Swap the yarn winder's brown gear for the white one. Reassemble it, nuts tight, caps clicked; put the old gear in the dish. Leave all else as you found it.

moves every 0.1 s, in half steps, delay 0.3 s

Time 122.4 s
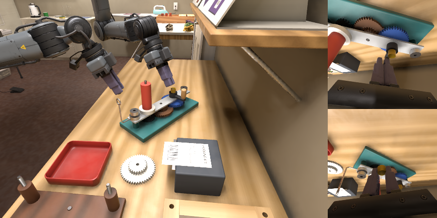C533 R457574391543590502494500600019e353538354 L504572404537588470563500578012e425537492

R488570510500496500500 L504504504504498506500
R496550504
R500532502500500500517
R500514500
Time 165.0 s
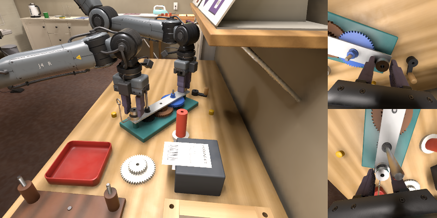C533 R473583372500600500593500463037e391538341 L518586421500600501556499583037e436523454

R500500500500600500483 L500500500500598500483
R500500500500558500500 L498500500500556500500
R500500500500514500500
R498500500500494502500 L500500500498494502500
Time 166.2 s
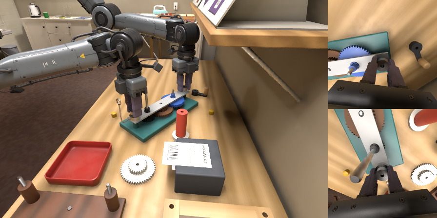C533 R473583372500600500563500422027e395538339 L518586421500600500589500546027e439521455

R500500498500400500510 L498502500500402500510
R500500498500442500500 L498500500500444500500
R500500498500492500500 L498500500500494500500
R500500498498548500500 L498500500500548500500
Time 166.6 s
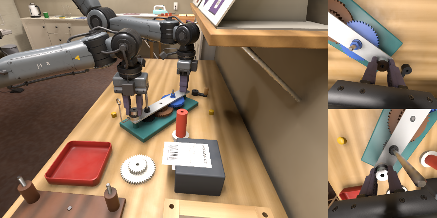C533 R473583372500600500600500503027e390539342 L518586421500600500517500598027e435524453

R500500500500590500500 L500500498500590500500
R502500500500606500500e512496490 L502500500500608500500
R500500500500608500500 L502500500500610500500
R500500500500608500500 L500500500500608500500
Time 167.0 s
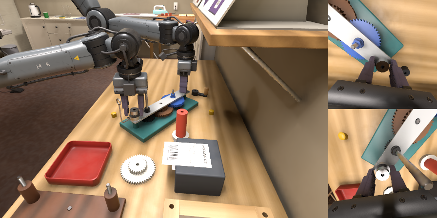C533 R473583372500600499600500493037e390539342 L517586421500600500527500596037e434524453

R500500500500608500500 L500500500500608500500e532476512
R500500500500608500500 L500500500500608502500
R500500500500602500483 L500498500500600502483
R500500500500558500500 L500500500500558500500
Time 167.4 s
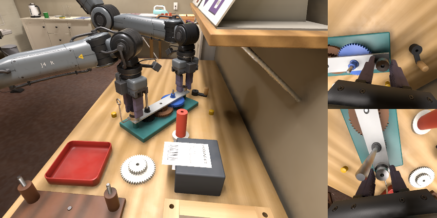C533 R473583372500600500562500422037e393538340 L518586421501600500590499544037e438521455

R500500500500512500500 L500500500500512500500
R498500500500494500500 L498502500500494502500
R500500500500484500500 L500500498500484500500
R500500500500448500500 L500500498498448500500
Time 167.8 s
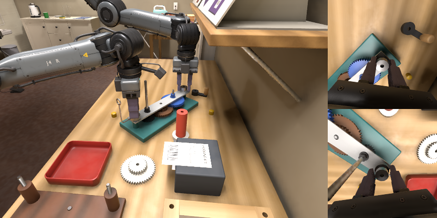C533 R473583372500600500510500400037e398536337 L518585421501600500599499488030e444516458

R500500500500412500500 L500500498498410500491
R500500500500396500491 L500500498500394500500
R500500500500394500500 L500500498498392500500
R500500500500394500500 L500500498498392500500
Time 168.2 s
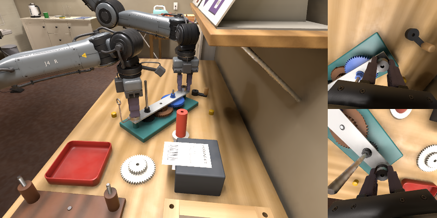C533 R473583372500600500529500404027e396537338 L518586421500600500600500507027e443518457

R500500500500394500500 L500500498500390500500
R500500500500392500500 L500500498500390500500
R500500500500402500510 L500500498498400500510
R500500500500444500500 L500500498498442500500
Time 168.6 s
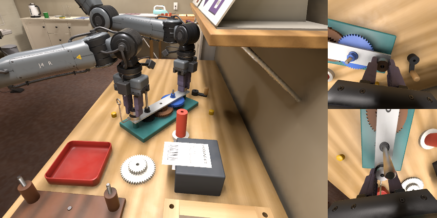C533 R473583372500600500593500464027e392538341 L518586421500600500556500583027e437522455

R500500500500494500500 L500500500500492500500
R500500500500548500500 L500500500500546500500
R500500500500590500500 L500500500500588500500
R500500500500606500500 L502500500500606500500
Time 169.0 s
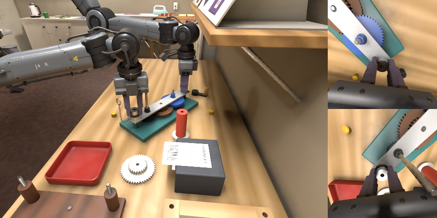C533 R473583372500600500598500518027e389539344 L518585421500600500503500600027e434524453

R500500500500610500500 L502500500500608500500
R500500500500610500500 L500500500498608500500
R500500500500608500500 L500500500500608500500
R500500500498608500500 L500500500500608500500
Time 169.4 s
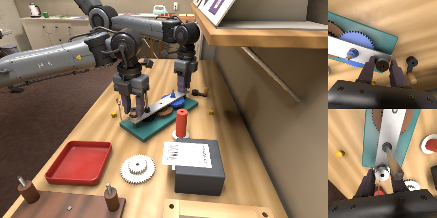C533 R473583372500600500589500454037e391538341 L518586421500600501564499577037e436523454

R500500498498600500483 L500498500500600502483
R500498500500558500500 L500500500500558502500
R500500500500514500500 L500500500500514500500
R498502500500494500500 L498502500500494500500
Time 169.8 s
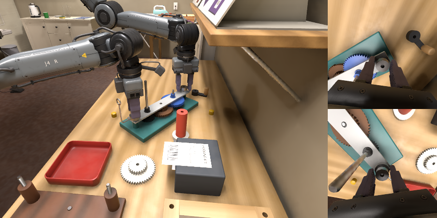C533 R473583372500600500535500406037e397537338 L518586421501600500599499514037e442519457

R500500500500484500500 L500500500500482500500
R500500500500448500500 L500500500500448500500
R500500500500412500500 L500500500500412500491
R500500500500396502491 L500500500500396500500
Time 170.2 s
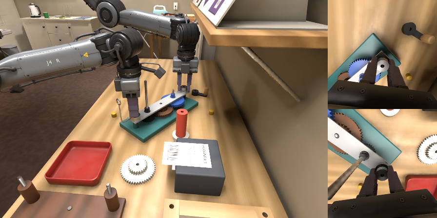C533 R473583372500600500512500401028e398536337 L518585421500600500599500490027e444517457

R500500500500392502500 L500500500500392500500
R500500500500394500500 L500500500500392500500
R500500500500394500500 L498500500500392500500
R500500500500394500500 L498500500500392500500
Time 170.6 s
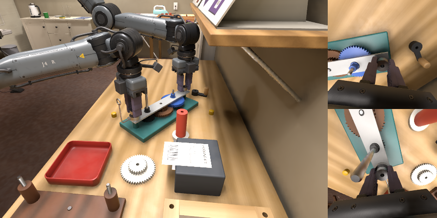C533 R473583372500600500571500430027e394537339 L518585421500600500584500554027e439520455

R500500500500402500500 L498500500500400500500
R500500500500438500500 L498500500500438500500
hold
L498502500500496500500
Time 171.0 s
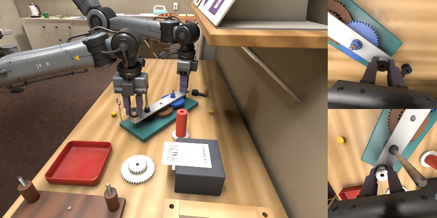C533 R473583372500600500600500503027e390539342 L518585421500600500518500598027e435524453

hold
R500500500500500500510 L498502500500502500510
R500500500500504500500 L498500500500506500500
R500500500500516500500 L498500500500514500500
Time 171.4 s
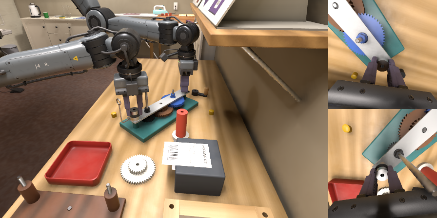C533 R473583372500600500598500521027e389539343 L518585421500600500499500600027e434524453

R500500500500552500500 L498500500500552500500
R500500500500590500500 L498500500500592500500
R500500500500606500500 L502500500500606500500
R500500500500608500500 L502500500500608500500
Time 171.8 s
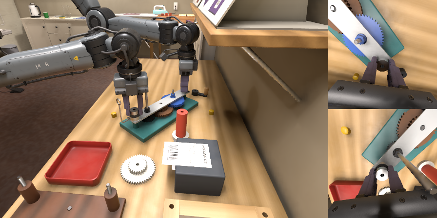C533 R473583372500600500599500511036e389539343 L518585421500600500510500600035e434524453

R500500500500608500500 L500500498500608500500e528482512
R498500500500608500500 L500498500500608500500
R500500500500608500500e520494488 L502498500500608500500
R500500500500600500483 L500500500500600502483
